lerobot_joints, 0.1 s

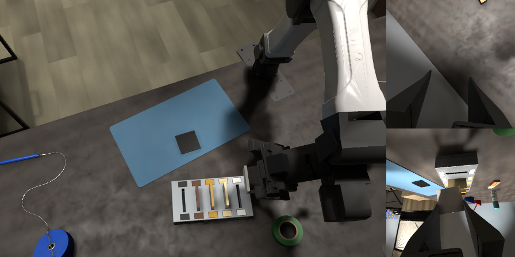R joints 65 22 85 79 137 87, 291 -27 115, 64 -37 -67, 38 91 -15, 49. L joints -17 -18 122 49 74 102, 372 303 154, 48 -14 -86, -81 -45 -38, 75. Camera 483 92 714, -21 -40 -89, -89 45 0
{"right_j1.pos": 65.3, "right_j2.pos": 21.9, "right_j3.pos": 85.2, "right_j4.pos": 78.9, "right_j5.pos": 137.4, "right_j6.pos": 86.5, "right_grip.pos": 65, "left_j1.pos": -16.8, "left_j2.pos": -17.7, "left_j3.pos": 122.3, "left_j4.pos": 49.3, "left_j5.pos": 74.1, "left_j6.pos": 101.9, "left_grip.pos": 100}

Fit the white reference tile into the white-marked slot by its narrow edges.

{"right_j1.pos": 65.9, "right_j2.pos": 25.3, "right_j3.pos": 84.4, "right_j4.pos": 77.7, "right_j5.pos": 138.4, "right_j6.pos": 86.4, "right_grip.pos": 52, "left_j1.pos": -16.8, "left_j2.pos": -17.7, "left_j3.pos": 122.3, "left_j4.pos": 49.3, "left_j5.pos": 74.1, "left_j6.pos": 101.9, "left_grip.pos": 100}
